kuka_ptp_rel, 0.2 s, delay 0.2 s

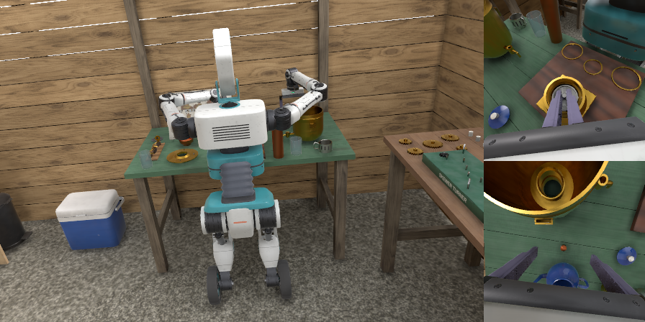R joints 103 49 -93 73 -84 99 -156, 540 -360 836, 0 0 -100, 0 100 0, 128. L joints 101 25 -102 87 139 -76 97, 386 -6 822, -45 -44 -78, -70 71 0, 11. Torso joints 177. Base. Camera -1606 -91 1619, 89 3 -45, -1 -100 -10

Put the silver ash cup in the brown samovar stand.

L: PTP_REL {A1 -0.40, A2 0.02, A3 -0.13, A4 0.04, A5 -0.30, A6 0.28, A7 -0.18}
L: GRIP(8.1)
